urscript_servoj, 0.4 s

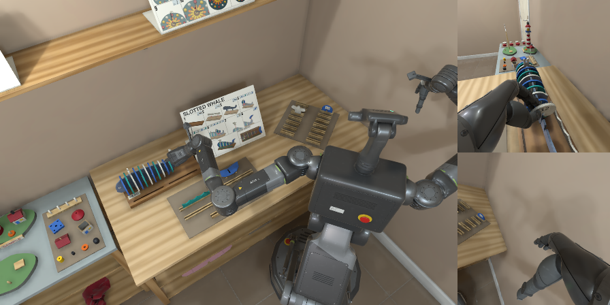R joints 116 38 -58 108 85 -115 65, 406 -156 459, 0 0 -100, 100 0 0, 96, tips 15 -12 123, 21 106 124, 4 106 125, -13 107 122, -28 104 102. L joints 106 141 -98 103 32 -75 124, 5 813 163, 33 49 -81, 81 -59 -3, 1, tips 16 -37 124, 24 -53 126, 7 -54 125, -10 -43 56, -22 -42 51. Torso joints 262. Base. Camera -738 172 1360, 56 26 -79, 37 -93 -4
servoj([2.0311, 0.6709, -1.0133, 1.8803, 1.4897, -2.0070, 1.1361]) # right
rq_move(0) # right
set_thumb([0.015, -0.012, 0.123]) # right
set_index([0.021, 0.106, 0.124]) # right
set_middle([0.004, 0.106, 0.125]) # right
set_ring([-0.013, 0.107, 0.122]) # right
set_little([-0.028, 0.104, 0.102]) # right
servoj([1.8516, 2.4596, -1.7147, 1.7904, 0.5575, -1.3104, 2.1691]) # left
rq_move(252) # left
set_thumb([0.016, -0.037, 0.124]) # left
set_index([0.024, -0.053, 0.126]) # left
set_middle([0.007, -0.054, 0.125]) # left
set_ring([-0.010, -0.043, 0.056]) # left
set_little([-0.022, -0.042, 0.051]) # left
set_torso([0.262])
set_base([0.000, 0.000, 0.0000])

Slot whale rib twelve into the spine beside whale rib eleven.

servoj([1.8686, 2.4574, -1.7257, 1.7693, 0.5753, -1.2978, 2.1718]) # left
rq_move(255) # left
set_thumb([0.018, -0.052, 0.119]) # left
set_index([0.022, -0.045, 0.123]) # left
set_middle([0.005, -0.047, 0.122]) # left
set_ring([-0.010, -0.043, 0.055]) # left
set_little([-0.022, -0.041, 0.052]) # left
set_base([0.000, 0.000, -0.0002])
